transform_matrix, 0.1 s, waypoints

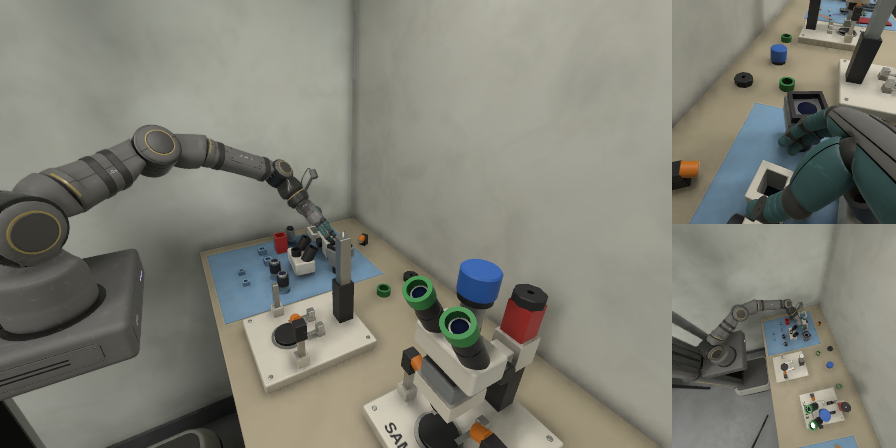R 658 135 865, 61 7 -79, -13 -97 -19, 58, tips 12 4 105, 18 74 106, 3 75 105. Base. Camera 304 -610 1284, 40 80 -44, 89 -45 -1
matrix: 0.779 -0.133 0.613 0.658 -0.221 -0.973 0.069 0.135 0.587 -0.190 -0.787 0.865; gripper: 0.058; thumb: 0.012 0.004 0.105; index: 0.018 0.074 0.106; middle: 0.003 0.075 0.105
base: 0.000 0.000 0.000

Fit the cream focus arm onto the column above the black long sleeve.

matrix: 0.779 -0.133 0.613 0.658 -0.221 -0.973 0.070 0.135 0.587 -0.190 -0.787 0.845; thumb: 0.013 0.004 0.104; index: 0.018 0.074 0.105; middle: 0.003 0.074 0.105
base: 0.000 0.001 0.000
